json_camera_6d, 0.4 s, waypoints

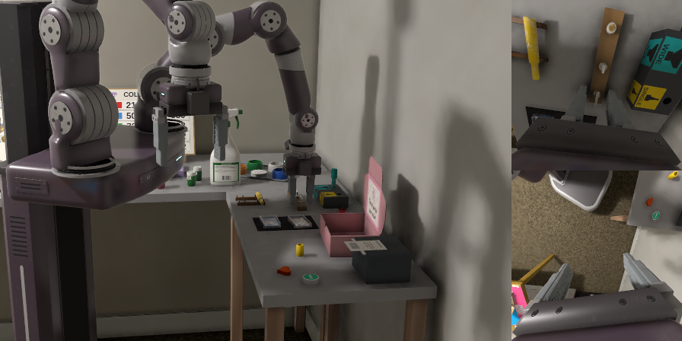R -110 -26 1137, -2 96 27, 90 -10 42, 94. L 122 77 1801, -2 96 27, 99 -2 15, 37. Base. Camera 1288, 1 -96 -27
{"right": {"position": [-0.110, -0.026, 1.137], "rotation": [-0.428, -0.254, 0.867, 0.903, -0.098, 0.417], "gripper": 0.094}, "left": {"position": [0.122, 0.077, 1.801], "rotation": [-0.148, -0.266, 0.953, 0.989, -0.025, 0.147], "gripper": 0.037}, "base": [0.000, 0.000, 0.000]}

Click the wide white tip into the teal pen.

{"right": {"position": [-0.112, -0.026, 1.137], "rotation": [-0.428, -0.254, 0.867, 0.903, -0.098, 0.417], "gripper": 0.094}, "left": {"position": [0.122, 0.078, 1.802], "rotation": [-0.161, -0.263, 0.951, 0.987, -0.032, 0.158], "gripper": 0.000}, "base": [0.000, 0.000, 0.000]}
